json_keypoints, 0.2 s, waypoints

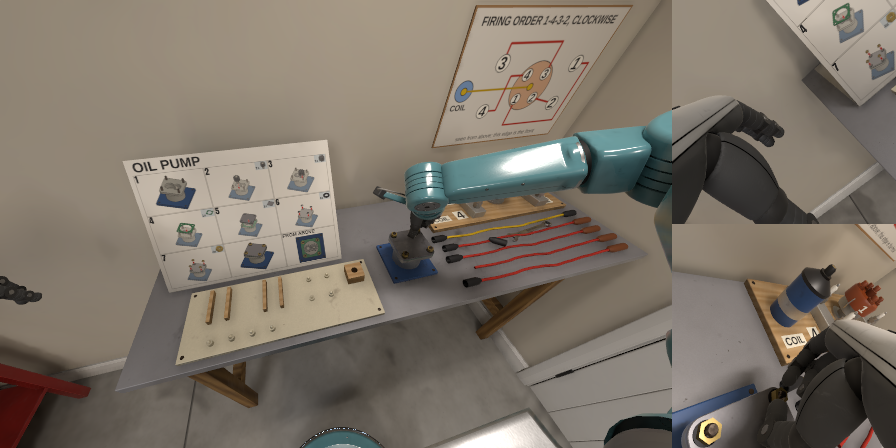R 506 -324 61, -1 0 -100, 54 -84 -1, 8, tips 18 30 107, 18 64 108, 6 43 74. L 398 410 150, 0 0 -100, -100 0 0, 96, tips 15 12 123, 21 -106 124, 4 -106 125. Base. Head -14 44. Camera 169 -20 481, 69 -18 -70, -25 -97 0
{"right": {"points": [506.6, -324.3, 181.0, 498.1, -311.7, 61.1, 513.4, -335.6, 60.9], "thumb": [17.6, 30.1, 106.5], "index": [18.0, 63.8, 107.8], "middle": [6.4, 43.2, 73.7]}, "left": {"points": [398.4, 410.0, 270.4, 340.5, 409.9, 150.3, 456.5, 409.9, 150.4], "thumb": [15.2, 12.0, 123.1], "index": [21.2, -105.7, 124.2], "middle": [4.1, -106.2, 125.3]}, "base": [0.0, 0.0, 0.000], "head": [-0.249, 0.775]}

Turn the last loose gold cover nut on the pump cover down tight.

{"right": {"points": [508.1, -324.1, 180.5, 494.7, -317.7, 60.6, 519.8, -330.5, 60.4], "thumb": [17.6, 29.9, 106.6], "index": [17.3, 64.3, 108.2], "middle": [6.4, 43.4, 73.6]}, "left": {"points": [398.1, 409.7, 270.6, 340.2, 409.6, 150.6, 456.2, 409.7, 150.6]}, "base": [0.1, 0.0, 0.000]}
